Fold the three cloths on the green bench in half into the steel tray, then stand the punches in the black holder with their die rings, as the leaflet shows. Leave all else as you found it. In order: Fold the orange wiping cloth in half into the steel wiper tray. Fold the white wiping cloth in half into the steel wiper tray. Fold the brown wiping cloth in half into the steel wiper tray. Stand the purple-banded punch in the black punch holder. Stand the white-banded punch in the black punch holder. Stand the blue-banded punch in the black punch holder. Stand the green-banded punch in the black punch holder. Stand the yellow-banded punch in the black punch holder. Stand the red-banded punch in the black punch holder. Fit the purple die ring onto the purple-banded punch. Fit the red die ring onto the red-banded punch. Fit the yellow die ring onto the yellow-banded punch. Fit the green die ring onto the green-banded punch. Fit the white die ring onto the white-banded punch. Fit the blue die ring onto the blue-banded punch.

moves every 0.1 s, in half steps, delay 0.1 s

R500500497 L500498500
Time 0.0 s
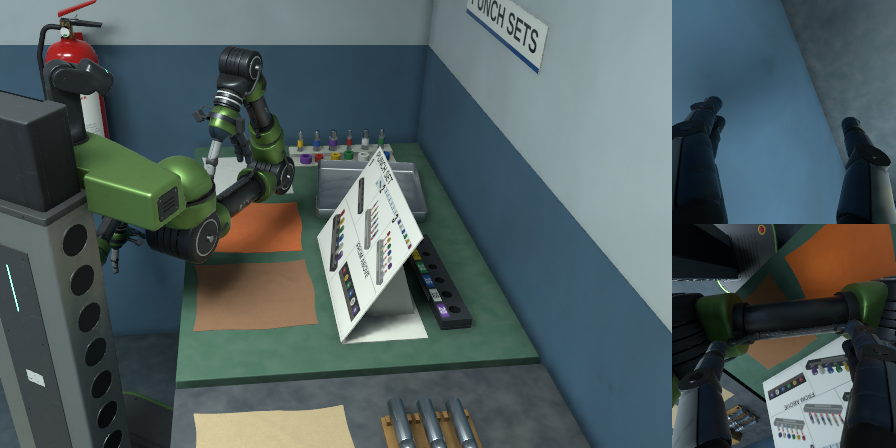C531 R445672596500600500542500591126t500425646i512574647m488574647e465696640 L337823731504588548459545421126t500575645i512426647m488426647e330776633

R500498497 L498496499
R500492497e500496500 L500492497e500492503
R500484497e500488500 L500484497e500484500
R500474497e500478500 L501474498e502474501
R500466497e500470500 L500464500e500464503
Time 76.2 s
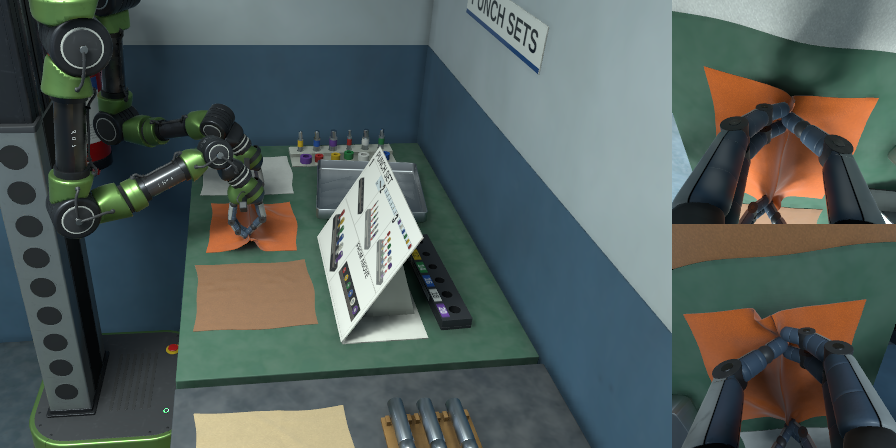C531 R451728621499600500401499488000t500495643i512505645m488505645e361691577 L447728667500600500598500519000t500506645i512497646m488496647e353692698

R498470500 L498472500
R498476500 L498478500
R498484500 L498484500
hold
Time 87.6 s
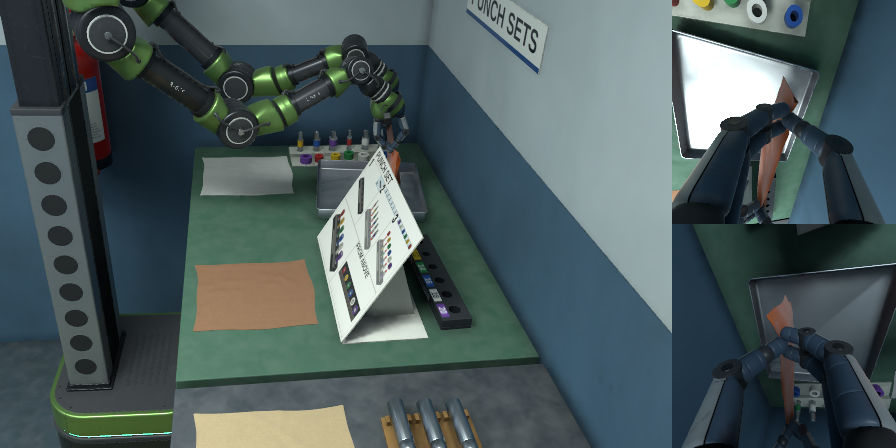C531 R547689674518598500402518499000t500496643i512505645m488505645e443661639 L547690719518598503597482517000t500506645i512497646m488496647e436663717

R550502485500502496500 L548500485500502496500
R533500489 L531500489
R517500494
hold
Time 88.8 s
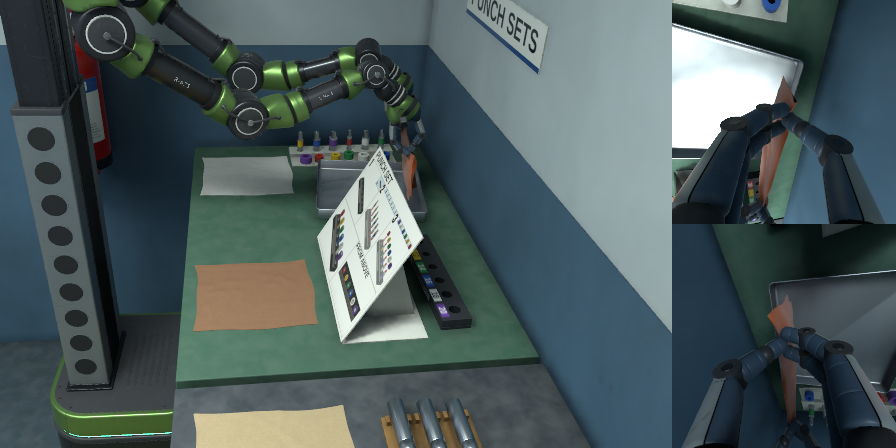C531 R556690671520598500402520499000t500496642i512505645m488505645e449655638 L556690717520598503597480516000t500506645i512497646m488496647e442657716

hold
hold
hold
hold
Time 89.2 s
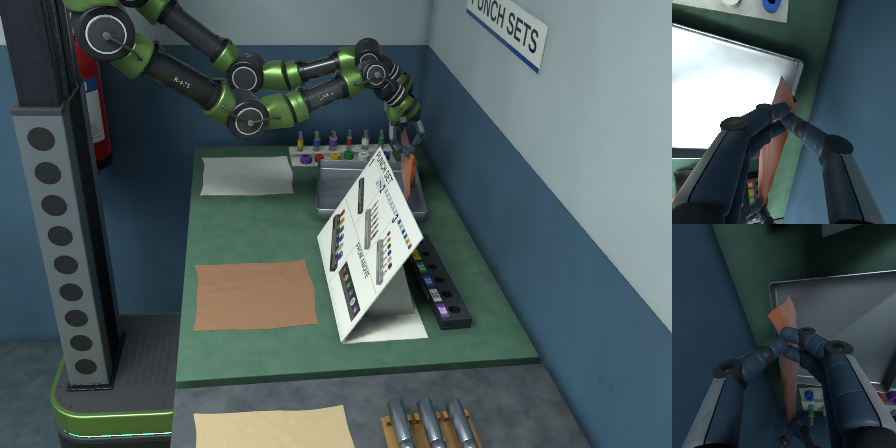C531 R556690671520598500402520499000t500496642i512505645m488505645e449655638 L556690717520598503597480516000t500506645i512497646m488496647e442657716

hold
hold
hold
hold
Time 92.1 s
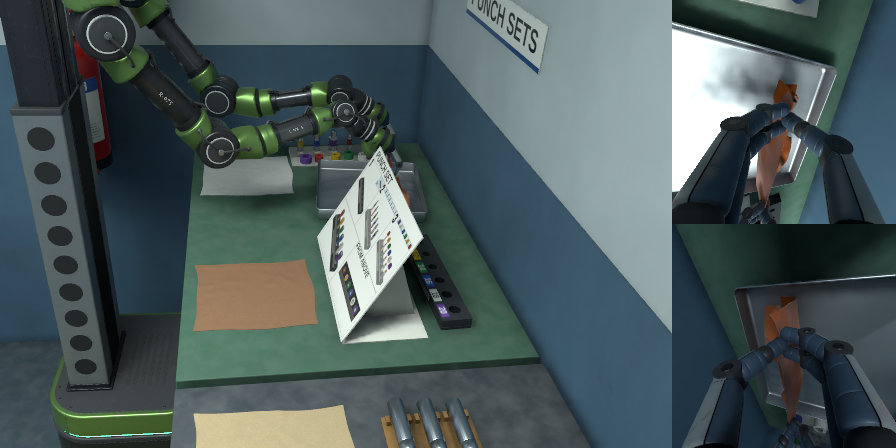C531 R544714670533594501406533499000t500496642i512505645m488505645e430674633 L543714716533594505593466513000t500506645i512497647m488496647e422675716

R466528499 L468528499501502494500
R466528499499500494500 L466528501
R468526499 L466526501501502494500
R466528499500500496500 L466526501
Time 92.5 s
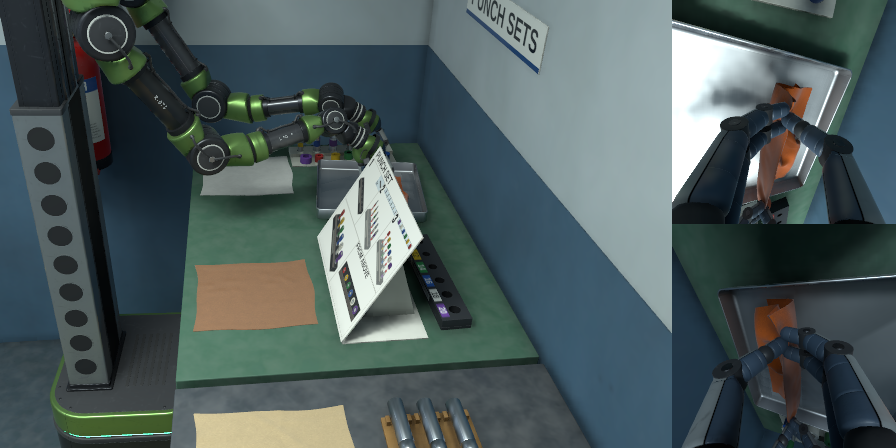C531 R539719670536593501407536499000t500496642i512505645m488505645e425678631 L539719716536593505592464512000t500506645i512497647m488496647e416679716

R466524499500500496500 L466526499500500496500
R466524499500500496500 L468524499502502496500
R466524499500500496500 L466524499502502496500
R466522499500500496500 L466522499500502496500
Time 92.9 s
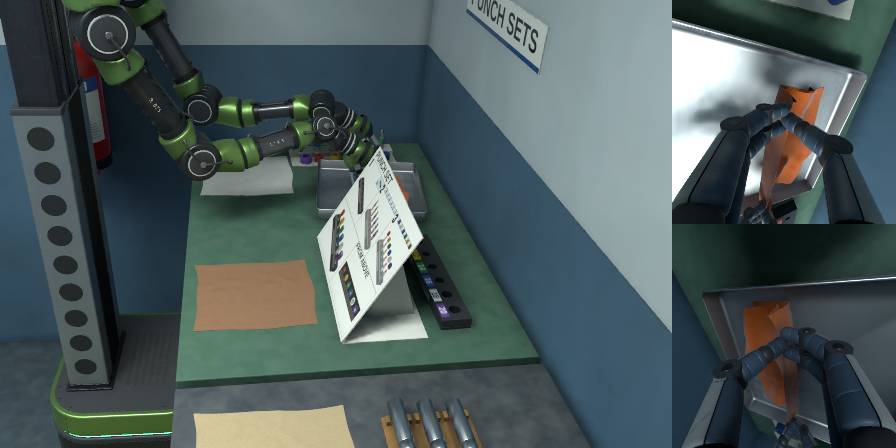C531 R534723670538593501407538499000t500496642i512505645m488505645e419681630 L533723716538592505592462512000t500506645i512497647m488496647e409683717

R466522499500500496500 L466520499500500496500
R468518499500500496500 L466520501500500496500
R468518499500500496500 L468516499500502496500
R470516499 L470516499
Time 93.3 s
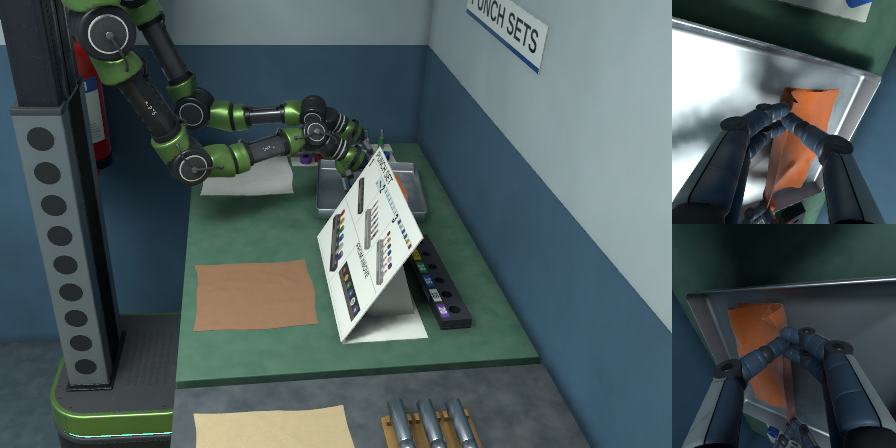C531 R529727670540592501408540499000t500496642i512505645m488505645e414684628 L528727716540592505591460511000t500506645i512497647m488496647e403685717

R470516499498500498500 L472514499500502498500
R472512499 L472514499
R472512499500500498500 L472512499500502498500
R472512497 L472510499
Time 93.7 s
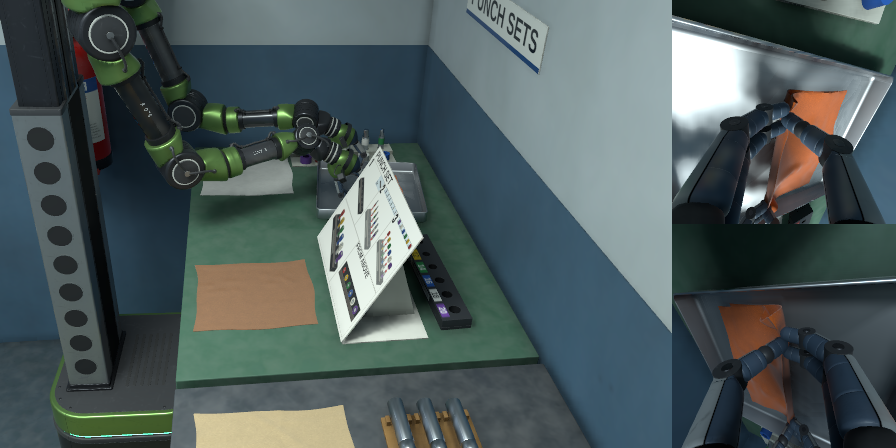C531 R524729670541591501409541499000t500496642i512505645m488505645e410685627 L524729716541591505591459510000t500506645i512497647m488496647e398687717

R474510497 L474508499
R476508498500500498500 L476508500500500498500
R480506500 L480508500
R486504501 L486504499
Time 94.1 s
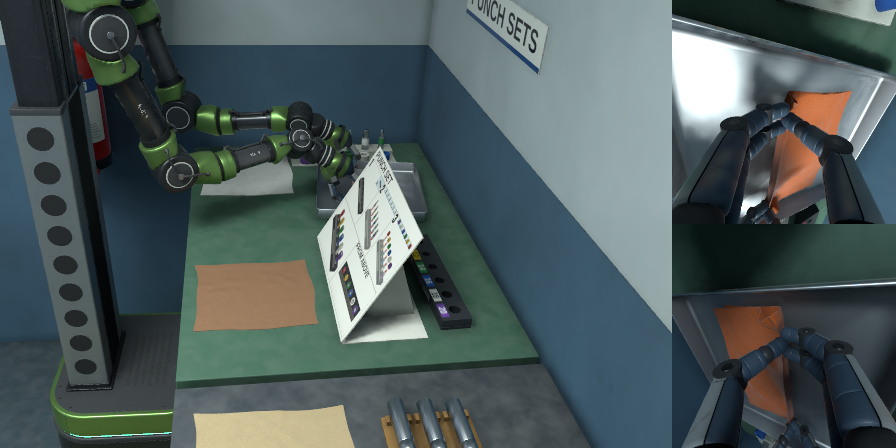C531 R520731670542591501409542499000t500496642i512505645m488505645e406687625 L520731716542591504590458509000t500506645i512497647m488496647e394689717

hold
hold
hold
R498496498 L498498500t500478487m500518490
Rt500508495i500493496m500494496 L498496500t500486492i500509494m500510494
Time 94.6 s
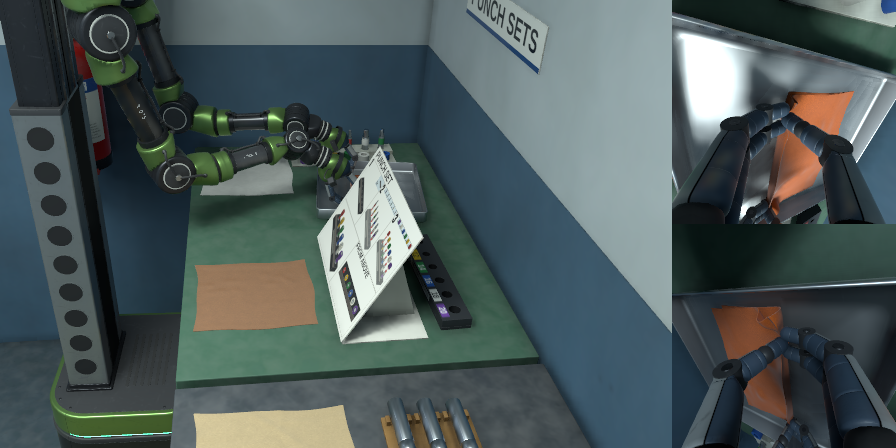C531 R519732670542591501409542499000t500496642i512505645m488505645e405687625 L518732716542590504590457509000t500506645i512497647m488496647e392689718

R498494498t500493501i500506500m500507500 L498494500t500503498i500493498m500494498
R498494500t500482503i500515501m500515502 L498494500t500515500i500485500m500485500
R498494500t500480504i500517502m500517503 L498494500t500518501i500485500m500482500
R498494500t500487503m500512502 L498494500t500515502i500485501
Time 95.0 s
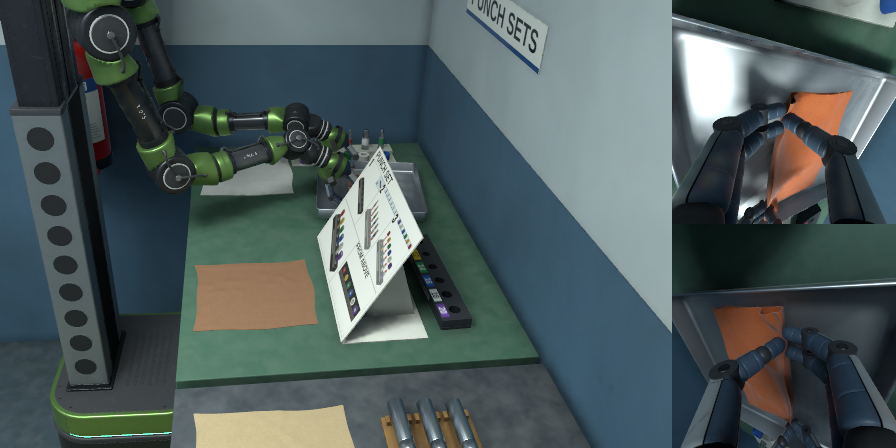C531 R518731670542591501409542499004t500489643i512510645m488511645e405687625 L518731716542590505590457509001t500510644i512491645m488491646e392689718

Rt500495501i500506501 Lt500506501i500492501m500493501
Ri500502500m500501500 Lm500498500
hold
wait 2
R502492498 L498490500
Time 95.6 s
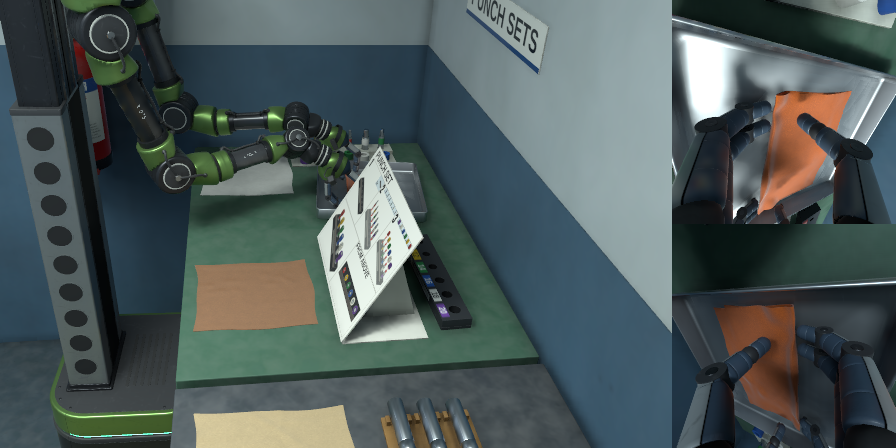C531 R518731670542591501409542499028t500477646i512522646m488522647e405687625 L518731716542590505590457509028t500523646i512478647m488478646e392689718

R508486497 L498484500
R512478497 L496476500500500502500
R517478496 L496474500
R516480498 L494470499500498504500
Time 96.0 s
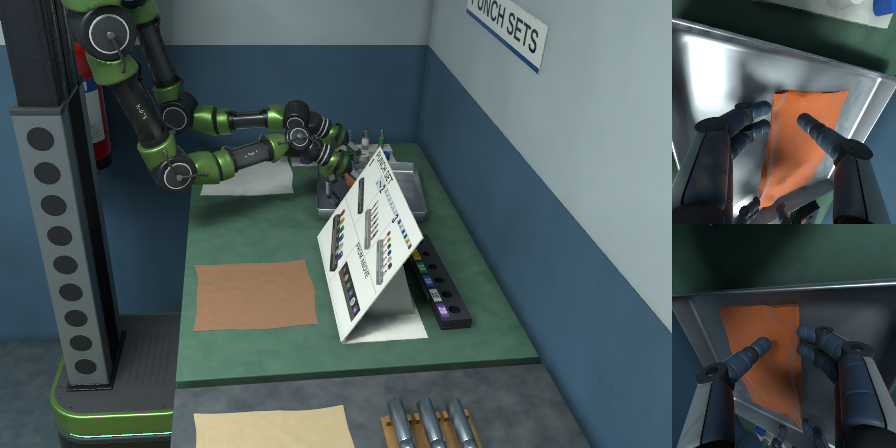C531 R520729670542591501409542499028t500477646i512522646m488522647e406687625 L518729716542591504590458509028t500523646i512478647m488478646e392689718

R518486498500502500500 L492468501500498504500
R518492496 L490466501499496506500
R518498496 L488466503499496506500
R518500496 L486468503499496506500
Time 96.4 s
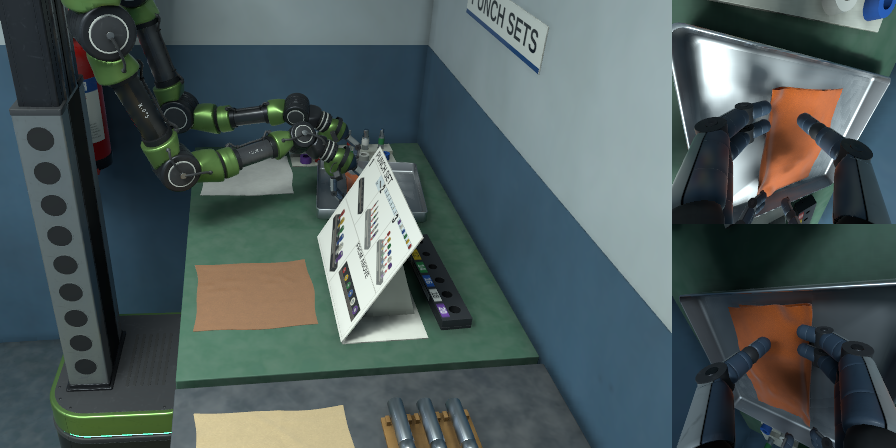C531 R523727670542591501409542499028t500477646i512522646m488522647e408686626 L517724716540592505591460510028t500523646i512478647m488478646e393689718

R518504498 L483470504499496506500
R516508498 L482472504499496506500
R512512497 L479474506499496506500
R510514497 L479478506499496506500
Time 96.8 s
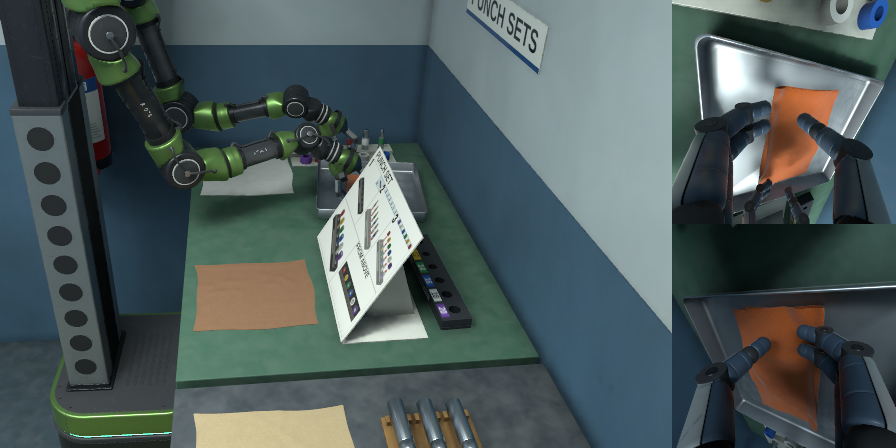C531 R526728669542591500409542500028t500477646i512522646m488522647e411685627 L515720717537593505592463513028t500523646i512478647m488478646e393689717

R508512499 L483480506500496504500
R504508498 L488486503
hold
hold
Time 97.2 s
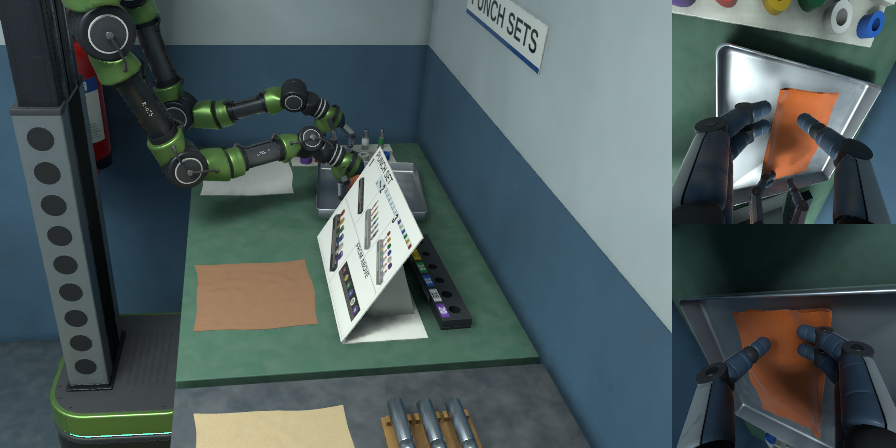C531 R528730669542591500409542500028t500477646i512522646m488522647e412684627 L512717718534594506593465515028t500523646i512478647m488478646e392689718

L498498500
hold
hold
R498500500
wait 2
R498500500
hold
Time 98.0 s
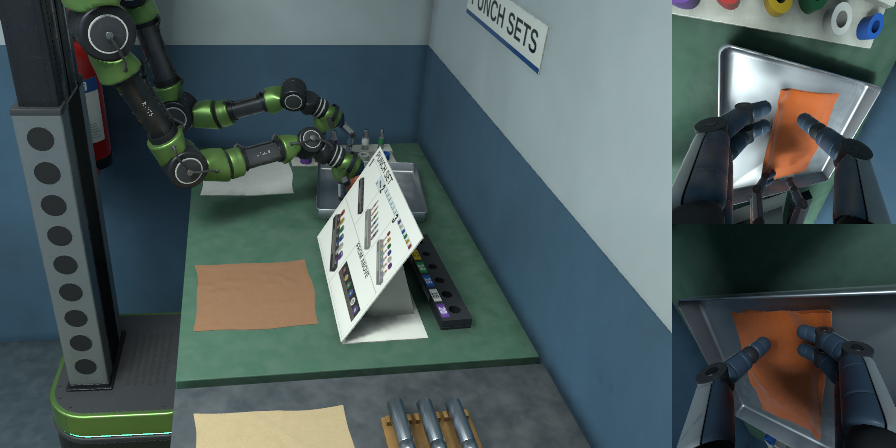C531 R528731669542591500409542500028t500477646i512522646m488522647e412684627 L512716718534594506593465515028t500523646i512478647m488478646e392689718

R498502500
hold
R498502500
hold
R498502498
